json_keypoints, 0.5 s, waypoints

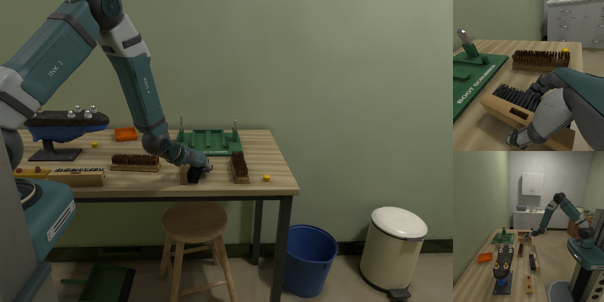R 520 -313 34, 69 16 -70, 7 -99 -16, 73, tips 15 3 124, 21 91 126, 4 90 125. Base. Camera -459 -412 522, 91 -2 -40, -1 -100 2
{"arm": {"points": [437.0, -331.7, 118.1, 517.0, -266.9, 41.1, 523.4, -358.1, 26.6], "thumb": [15.0, 3.0, 124.2], "index": [21.1, 90.6, 125.7], "middle": [4.1, 90.4, 125.1]}, "base": [0.0, 0.0, 0.000]}

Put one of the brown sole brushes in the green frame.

{"arm": {"points": [436.7, -332.7, 117.3, 517.2, -274.3, 39.3, 522.7, -352.7, 26.9], "thumb": [15.1, 11.0, 124.2], "index": [21.1, 85.2, 125.7], "middle": [4.2, 83.1, 125.1]}}
